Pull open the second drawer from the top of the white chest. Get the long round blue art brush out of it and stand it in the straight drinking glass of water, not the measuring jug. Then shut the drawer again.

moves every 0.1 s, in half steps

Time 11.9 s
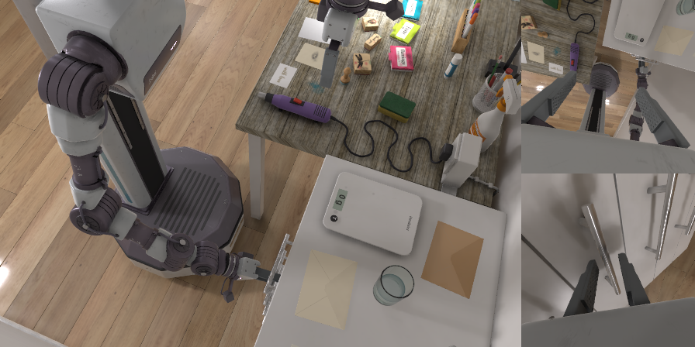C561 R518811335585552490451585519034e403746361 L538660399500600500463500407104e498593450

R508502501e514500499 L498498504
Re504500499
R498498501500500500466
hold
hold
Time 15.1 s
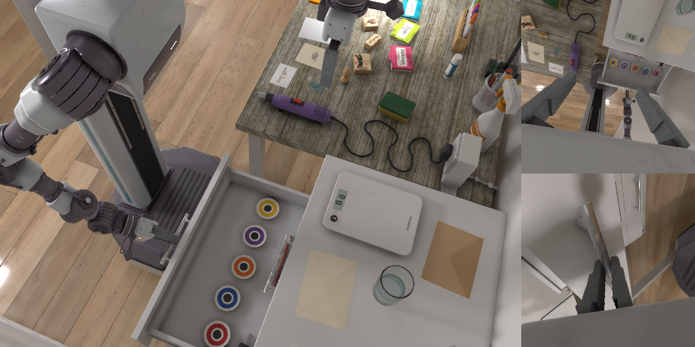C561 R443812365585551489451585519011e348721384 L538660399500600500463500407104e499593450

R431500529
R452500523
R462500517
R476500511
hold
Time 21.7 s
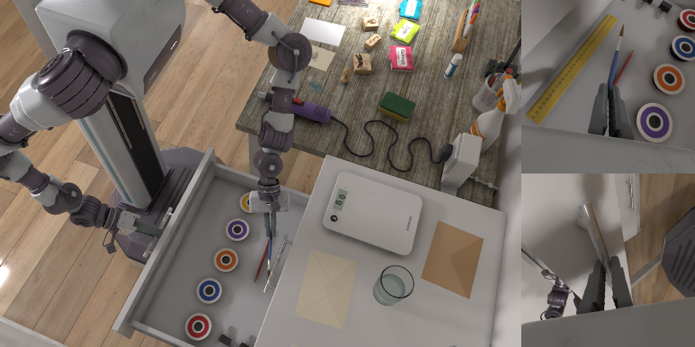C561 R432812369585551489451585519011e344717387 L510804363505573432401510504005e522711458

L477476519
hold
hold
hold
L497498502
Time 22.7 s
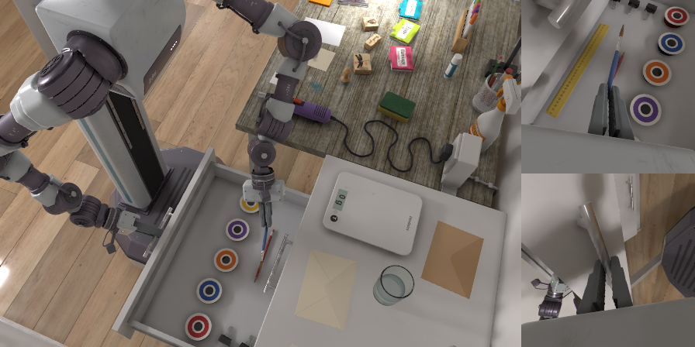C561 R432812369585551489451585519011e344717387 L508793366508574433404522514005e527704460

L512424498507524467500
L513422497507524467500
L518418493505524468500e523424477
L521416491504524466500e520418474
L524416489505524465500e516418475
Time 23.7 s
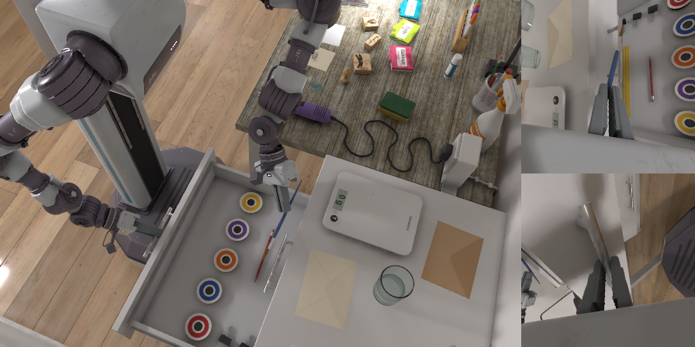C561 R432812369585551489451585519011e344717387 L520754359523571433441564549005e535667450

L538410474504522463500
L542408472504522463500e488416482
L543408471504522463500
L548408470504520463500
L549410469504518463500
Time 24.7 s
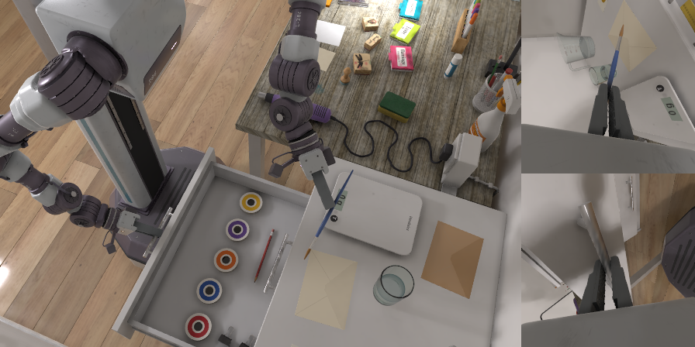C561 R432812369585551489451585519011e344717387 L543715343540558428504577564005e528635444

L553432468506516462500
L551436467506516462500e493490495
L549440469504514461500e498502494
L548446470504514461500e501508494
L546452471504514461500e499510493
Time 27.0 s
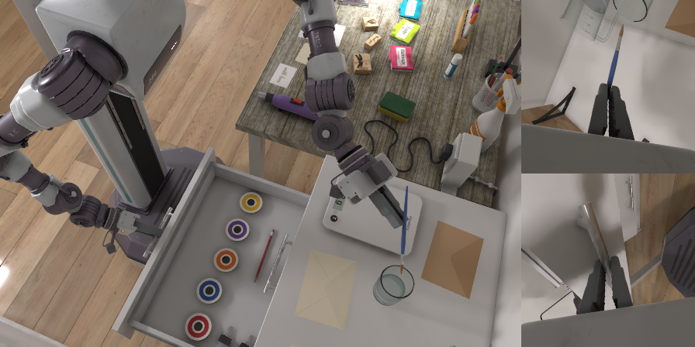C561 R432812369585551489451585519011e344717387 L572695325556527422575523562005e527643438

hold
hold
L498524497502500499500e505536496
L500550490e504562486
L502576483e502588483
L503578482502502499500e497588480
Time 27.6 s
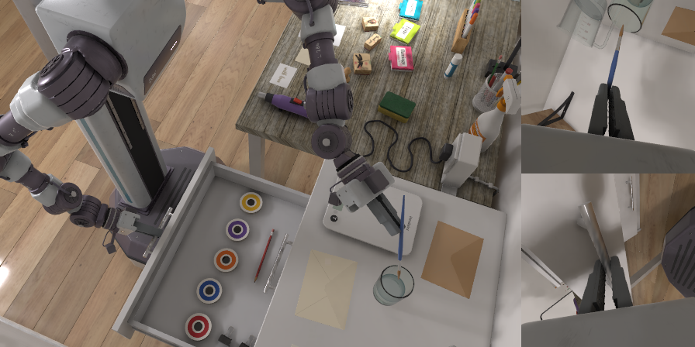C561 R432812369585551489451585519011e344717387 L573703323557527422575523562005e528652436

L501582482e491594482
L500574484502502499500e487588480
L500560487e483576482
L501546492e484562487
L499534493
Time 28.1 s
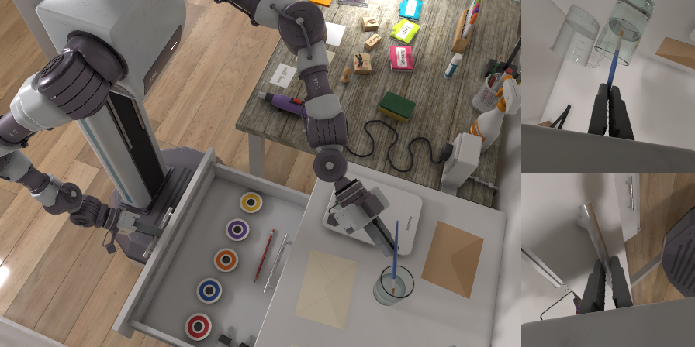C561 R432812369585551489451585519011e344717387 L574720319556528422576521562005e525671433

L500530497
L499516498
L498506501500500500539
hold
hold
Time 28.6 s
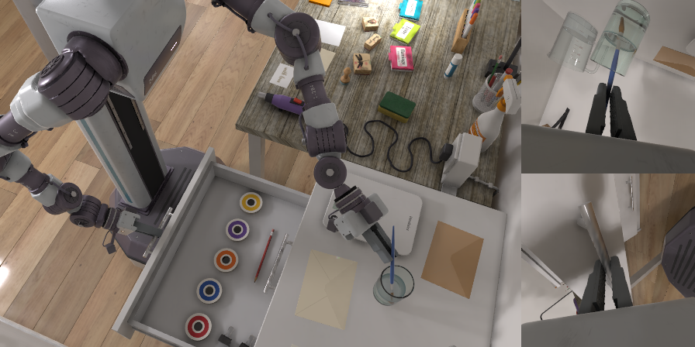C561 R432812369585551489451585519011e344717387 L574724318556528422576521562012e523675431

hold
hold
hold
hold
hold
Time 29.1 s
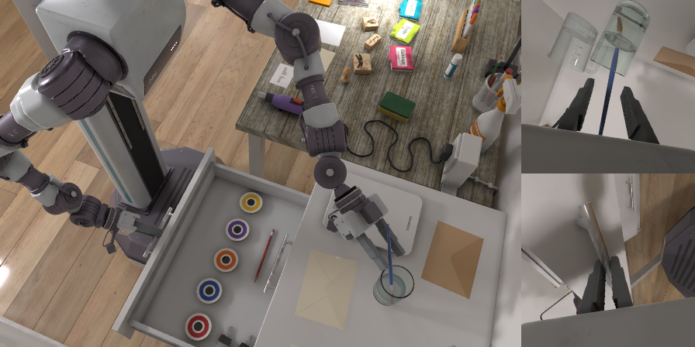C561 R432812369585551489451585519011e344717387 L574724318556528422576521562045e523675431

hold
hold
R513500497 L481494521
R538500487 L464494539
R576500473e529532472 L451492557
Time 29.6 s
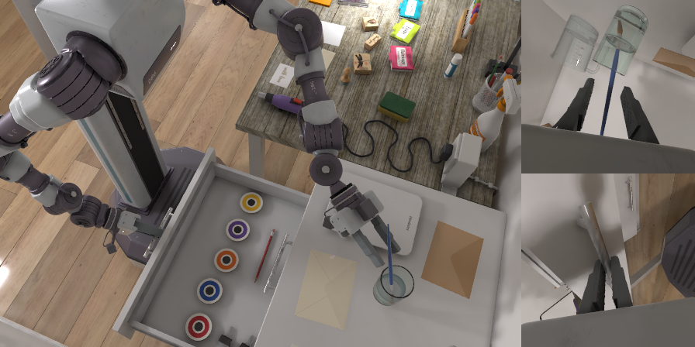C561 R433812369585552489451585520011e344717387 L570724321556528422576521562045e526673434

R606500459 L446496564
R619498454 L441496570
R619498454 L433496574
R616498456 L441492567
R612498457 L451492551
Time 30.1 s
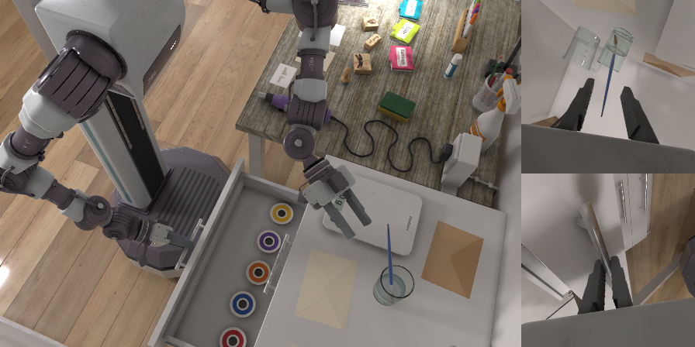C561 R459812358585552489450585520011e356728379 L557723336556528422575521562045e534667447

R610498458 L474496528
R610498458
R610498458
R610498458
R609498457 L497498502
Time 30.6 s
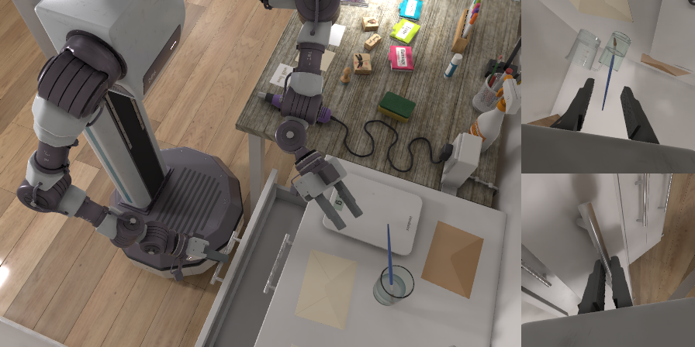C561 R484812348585552489450585520011e373739372 L554722340556528422576521562045e535666449

R609498457e591532461
R606498459e593526462
R601498460e592520465
R586498467e583514472
R568498474
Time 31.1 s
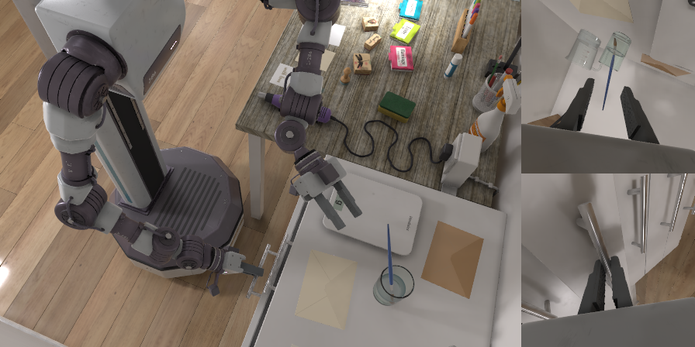C561 R509812338585552490451585520011e395745364 L553722340556528422576521562045e535666449

R549498481 L500498503
R536498487
R530498489
R528498490
R518498493
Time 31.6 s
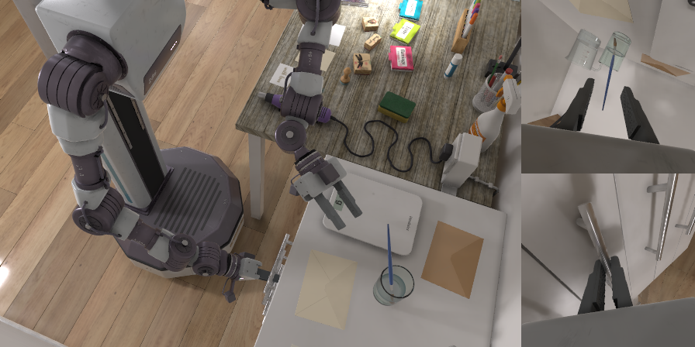C561 R519812335585552490451585520011e404746361 L553722340556528422576521562045e535666449

hold
R506498498
hold
hold
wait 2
L503500500
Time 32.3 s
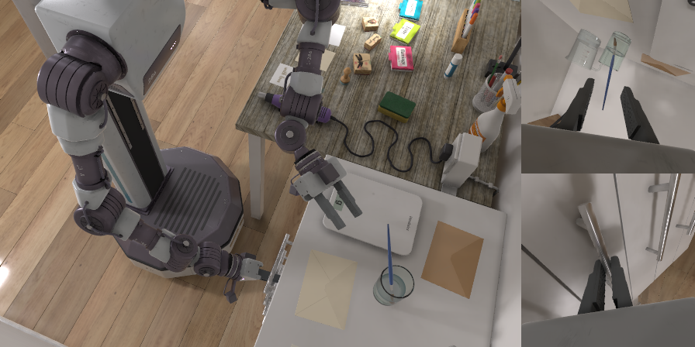C561 R519812335585552490450585520011e405746361 L553722340556528422576521562045e535666449

hold
hold
hold
R503496500499500498522
R496494501
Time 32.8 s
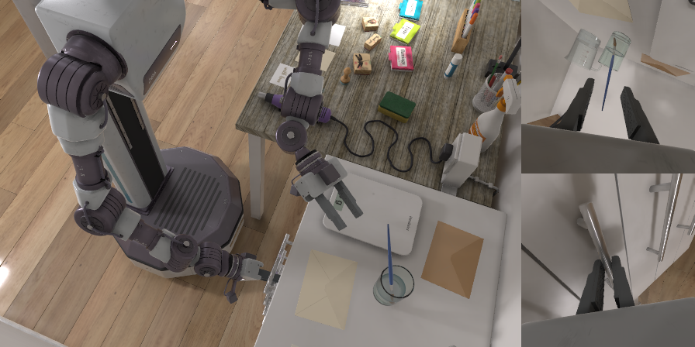C561 R519812334585552490451585520017e405746361 L554723340556528422576521562045e535666449

R478486505
R458476505
R445466508
R438460509
R426454510
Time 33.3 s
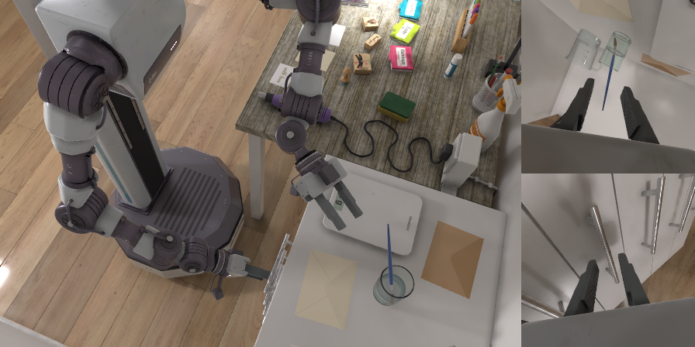C561 R508806336585552490451585520033e394744362 L554723340556528422576521562045e535666449

R419450511
R426454510
R443464509e441476496
R469480506
hold
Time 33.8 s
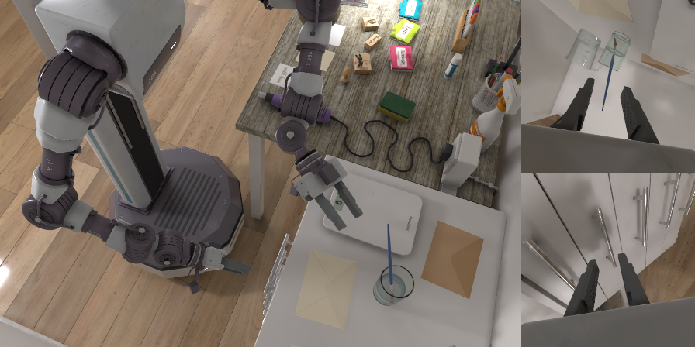C561 R495798337585552490451585519033e377739362 L554723340556528422576521562045e535666449

hold
hold
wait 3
R498498504
hold
hold
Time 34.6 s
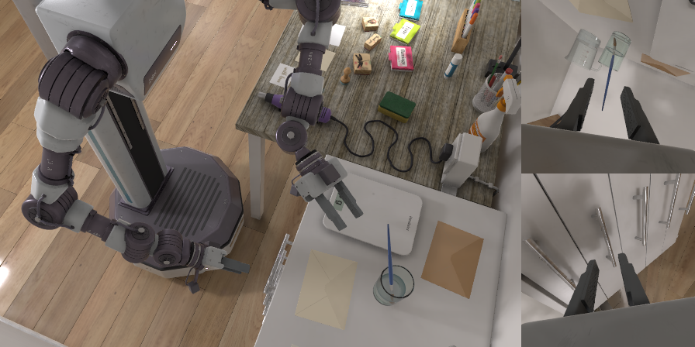C561 R495798338585551490451585520033e377739362 L554723340556528422576521562045e535666449

hold
hold
hold
hold
hold
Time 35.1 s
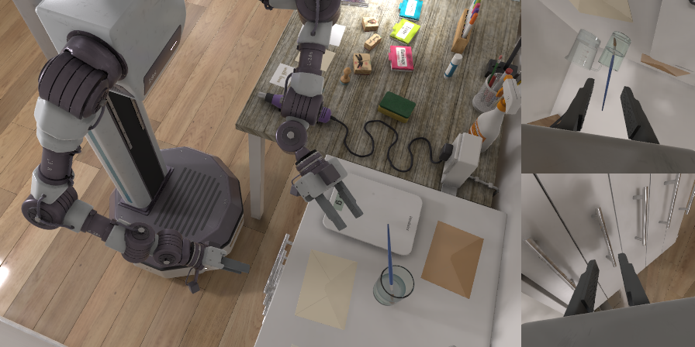C561 R495798338585552490451585520033e377739362 L554723340556528422576521562045e535666449

hold
hold
hold
hold
hold
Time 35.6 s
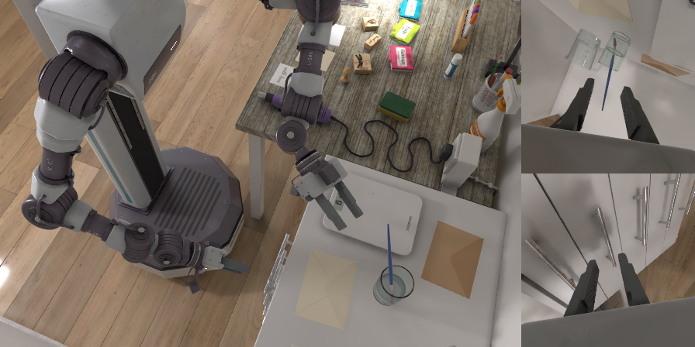C561 R495798338585551490451585520033e377739362 L554723340556528422576521562045e535666449

done
